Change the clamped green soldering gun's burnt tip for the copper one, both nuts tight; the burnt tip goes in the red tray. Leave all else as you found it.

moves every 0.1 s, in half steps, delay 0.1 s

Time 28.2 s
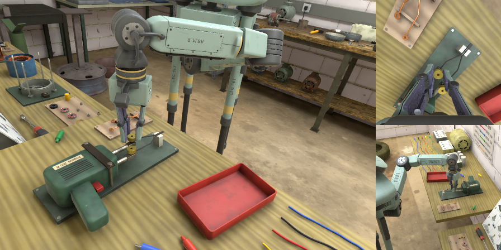C532 R479592381500600500599500516019e559543421

R500498498498384500500e500502500
R500498498498380500500e500500500
R500496498500382500500
R500494498500384500500e497476510
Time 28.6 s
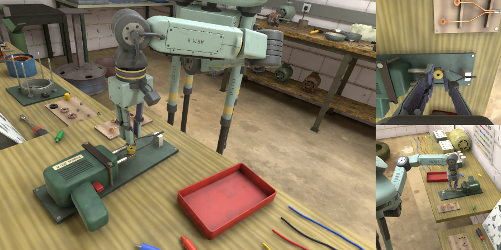C532 R479592381500600500550500586019e559542421

R500494500500392500500e498494502
R500492500500410500500
R500492500500446500500e498492502
hold
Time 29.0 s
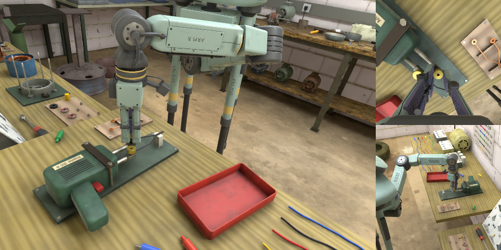C532 R479592381500600501480499598019e559541422

hold
R500492500498500500500
hold
hold
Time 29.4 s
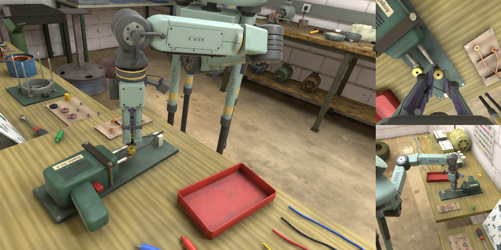C532 R479592381500600500477500597019e559541422

R500496500
R500500500500500498510
R500502500500500498507
hold
R502502500
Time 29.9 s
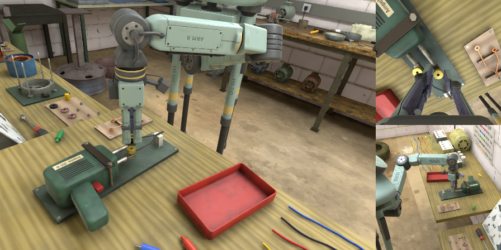C532 R479592381500600500477500597026e559540422

R502500500500506500500
R500500500500536500500
R500502500500568500500
R500502500500594500500
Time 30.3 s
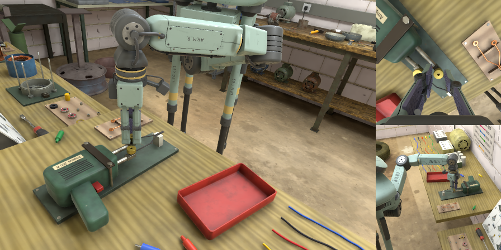C532 R479592381500600500503500600026e559543421

R500500500500610500500
R500500500500618500500e501540484
R502500500500618500500
R500500500500620500500
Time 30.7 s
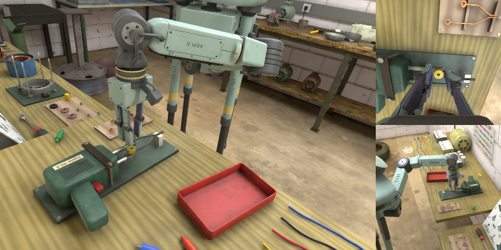C532 R479592381500600500578500562026e560550418

R500500500500616500500e498508496
R500502500500620500500e500500500
R500500500500618500500
R500500500500618500500e498496500
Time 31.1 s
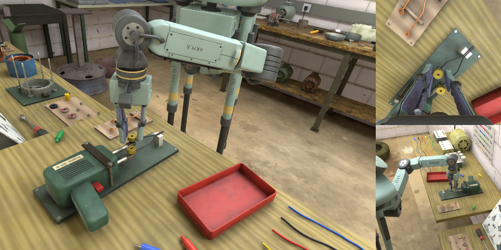C532 R479592381500600500598500478026e559553417

R500500500500618500500
R500498500500620500500e500498500
R500500498500618500500e500494502
R500500498500616500500
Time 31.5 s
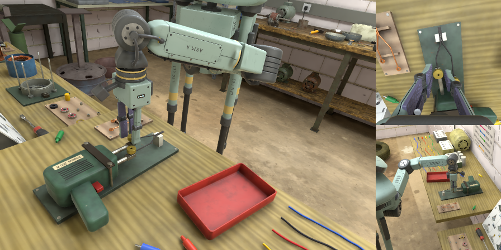C532 R479592381500600500544500410026e559552417

R500500500500616500500e500502500
R498500500500616500500e500496502
R500500500500618500500
R500500500500620500500e500494502
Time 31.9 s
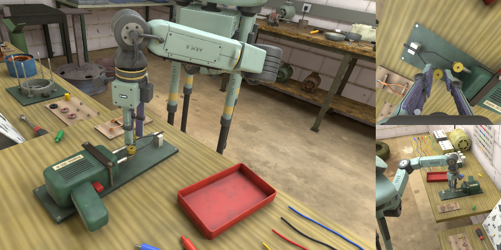C532 R479592381500600500459500409026e559553417

R500500500500618500500
R500498502500618500500e500500500
R498502500500618500500e500496502
R500500500500616500500
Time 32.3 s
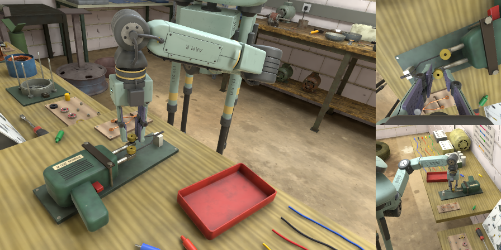C532 R479592381500600500403500475026e559552417

R500500502500620500500e502496502
R500500500500620500500e502496502
R500498500500616500500
R500502500500602500500
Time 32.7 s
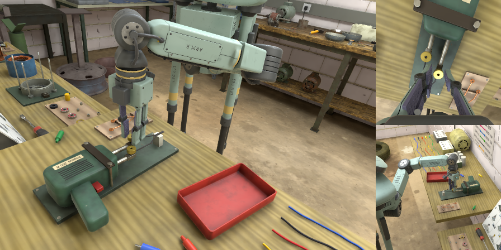C532 R479592381500600500420500560026e559553417

R500502500500584500486
R500500500500556500500
hold
R500500500500472500500
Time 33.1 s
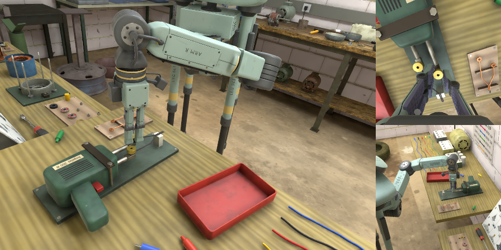C532 R479592381500600500452500588020e559556415

R500500500500428500500
R500500500500402500492
R500498500500388500500
R500498500500382500500e501464512
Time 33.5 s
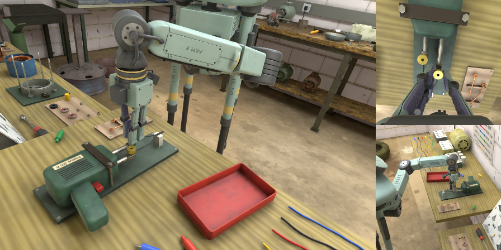C532 R479592381500600500407500538019e559552417

R500498500500384500500
R500498500500384500500
R500498500500382500500
R500498500500382500500e497476510
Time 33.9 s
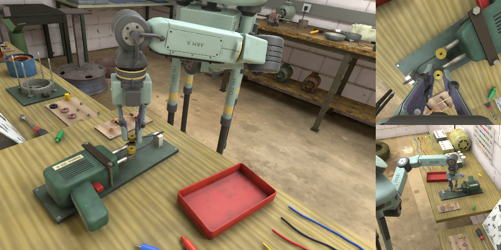C532 R479592381500600500413500451019e560545420

R500498500500384500500e496490504
R500498500500380500500e498498500
R500498500500380500500e500502498
R500498498500382500500
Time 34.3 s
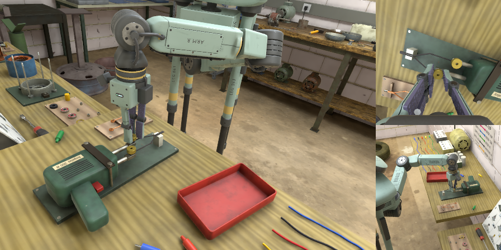C532 R479592381500600500482500402019e559544420

R500500498500380500500e500502500
R500500500500380500500e502504500
R500500500500382502500e504508498
R500498500500382500500
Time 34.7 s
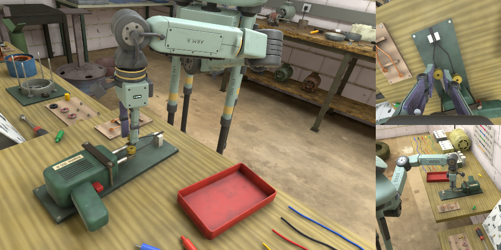C532 R479592381500600500566500425019e559544420

R500500498500384500500e500500500
R500500498500382500500e500500500
R500502498500380500500e500508496
R500500500498382500500e500500500
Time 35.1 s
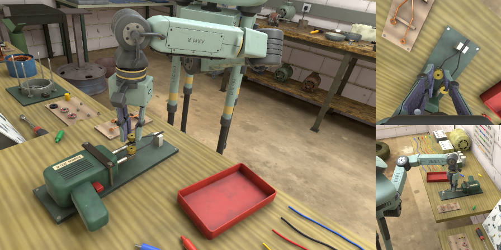C532 R479592381500600501600500503019e559543421

R500500500498380500500e500500500
R500498498500382500500e498498500
R500498498500380500500e498502498
R500496500500382500500e498498500
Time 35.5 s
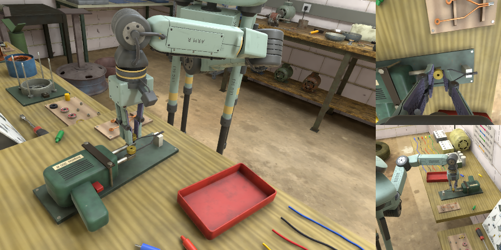C532 R479592381500600500560500580019e559543421

R500496500500384500500
R500496500500394500500
R500496500500412500500e495474510
R500498500500448500500
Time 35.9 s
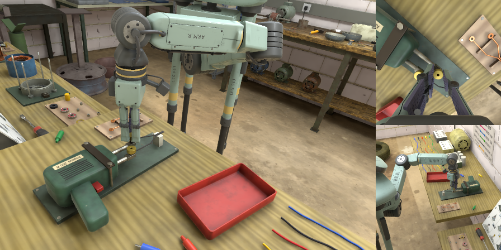C532 R479591381500600500485500599019e559538423

R500500500500482500500
hold
hold
R500496500
